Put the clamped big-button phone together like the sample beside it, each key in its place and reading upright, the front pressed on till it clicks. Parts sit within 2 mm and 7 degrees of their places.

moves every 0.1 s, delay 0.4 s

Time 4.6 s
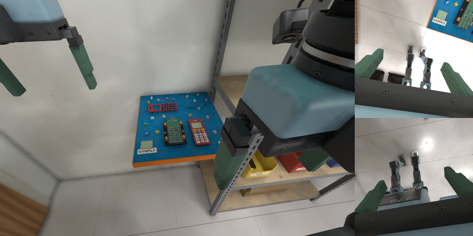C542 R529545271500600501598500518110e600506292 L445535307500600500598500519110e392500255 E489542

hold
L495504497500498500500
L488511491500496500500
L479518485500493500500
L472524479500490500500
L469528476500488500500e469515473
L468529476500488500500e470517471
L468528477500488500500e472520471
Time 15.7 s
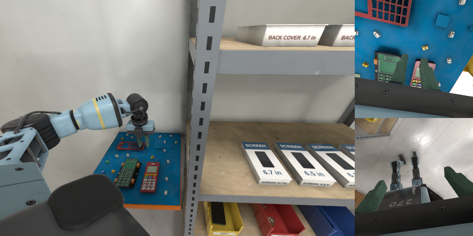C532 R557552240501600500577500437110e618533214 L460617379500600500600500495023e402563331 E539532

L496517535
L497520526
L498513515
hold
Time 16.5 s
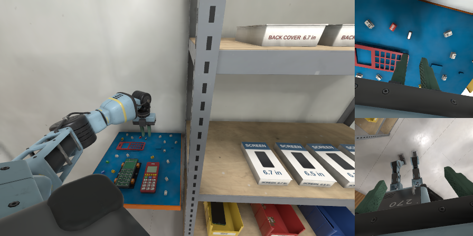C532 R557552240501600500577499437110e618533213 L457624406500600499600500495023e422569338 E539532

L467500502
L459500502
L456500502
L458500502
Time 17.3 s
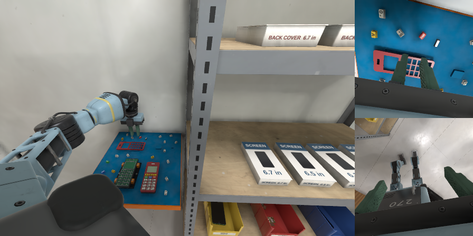C532 R557552240501600500577500437110e618533213 L437625407500600500600500495023e410566335 E539532

hold
L500500500
L501500500501498500503
L506500502502489500500
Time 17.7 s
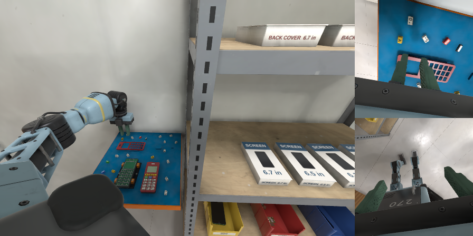C532 R557552240501600500577500437110e618533213 L427624408500600500600500495023e408566333 E539532

L513500504503478500500
L521500506505466501500
L526500507506458502500
L528500507506454503500
L527501507506453503500e521502509
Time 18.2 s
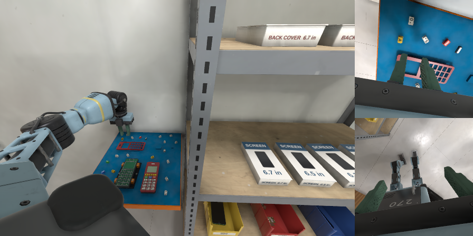C532 R557552240501600500577499437110e618533214 L429624408500600502600500507026e408566334 E539532

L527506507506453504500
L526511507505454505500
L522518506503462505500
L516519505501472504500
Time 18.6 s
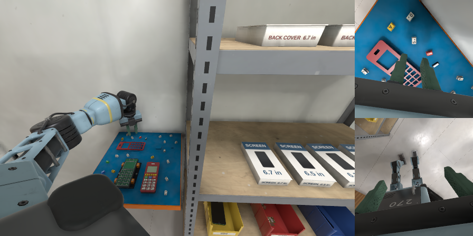C532 R557552240501600500577499437110e618533214 L440625411493599508576500565026e415567336 E539532

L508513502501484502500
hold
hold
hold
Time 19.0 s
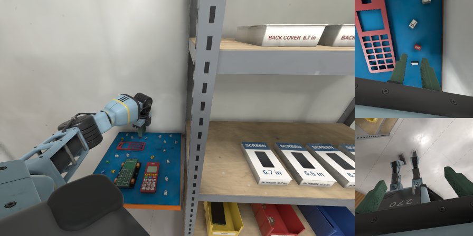C532 R556552240501600500577499437110e618533213 L450630414481598506525499597026e432571340 E539532

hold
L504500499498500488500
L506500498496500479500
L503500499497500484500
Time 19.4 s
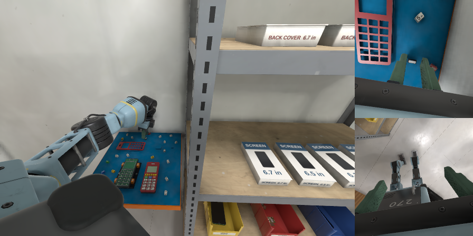C532 R557552240501600500577499437110e618533214 L452632414479598505516498599026e434571341 E539532

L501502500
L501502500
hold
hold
